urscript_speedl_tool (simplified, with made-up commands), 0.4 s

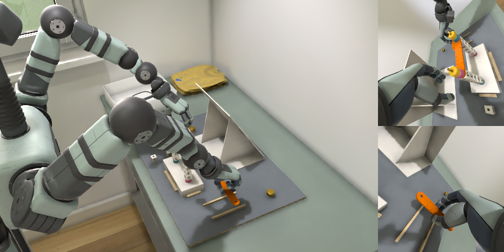R 57 800 781, 0 100 0, 93 0 36, 16, tips 12 25 104, 20 54 105, 6 55 105, -8 34 52. L -81 702 993, 6 99 11, -88 0 47, 38, tips 13 -14 105, 20 -65 106, 5 -65 106, -8 -33 54. Base. Camera 1629, -4 58 81, 100 7 0

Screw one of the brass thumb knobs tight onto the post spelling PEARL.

right: speedl(in_tool([0.122, -0.038, -0.170, -0.01, 0.00, -0.02]), a=5)
right: rq_move(250)
right: set_thumb([0.000, -0.016, 0.008])
right: set_index([0.000, 0.008, 0.003])
right: set_middle([-0.001, 0.008, 0.004])
right: set_ring([0.000, 0.000, -0.006])
left: speedl(in_tool([-0.172, 0.037, 0.107, -0.06, 0.13, -0.66]), a=5)
left: rq_move(132)
left: set_thumb([0.000, 0.000, 0.000])
left: set_index([0.000, 0.000, 0.000])
left: set_middle([0.000, 0.000, 0.000])
left: set_ring([0.000, 0.000, 0.000])
set_base([0.000, 0.000, 0.000])
